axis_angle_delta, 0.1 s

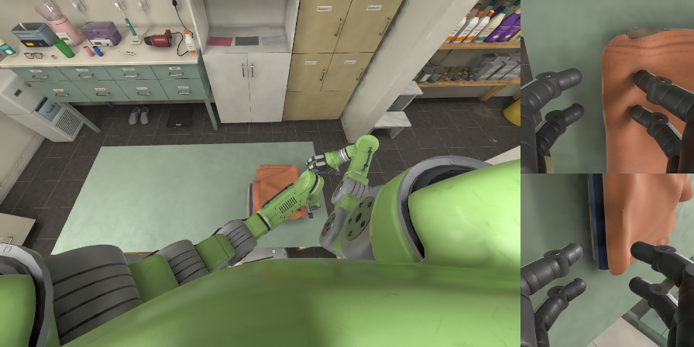R 452 -354 103, 12 68 -73, 14 72 69, 41, tips 18 -29 147, 18 28 147, -18 29 146, -18 -29 147. L 287 -270 72, -4 -16 -99, 18 97 -16, 44, tips 18 30 147, 18 -30 147, -18 -30 146, -18 30 146. Base. Head -12 63. Camera 95 -16 871, 44 -9 -89, -20 -98 0

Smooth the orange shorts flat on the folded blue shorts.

right position: 0.0 0.0 0.0; gripper: 4.2; thumb: 0.0 0.0 0.0; index: 0.0 0.1 0.0; middle: 0.0 0.0 0.0; ring: 0.0 0.0 0.0
left position: -0.1 -0.5 0.8; rotation: -0.97 0.23 0.00 0.9; gripper: 4.4; thumb: 0.0 0.0 0.0; index: 0.0 -0.1 0.0; middle: 0.0 0.0 0.0; ring: 0.0 0.0 0.0
base: 0.0 0.0 0.0
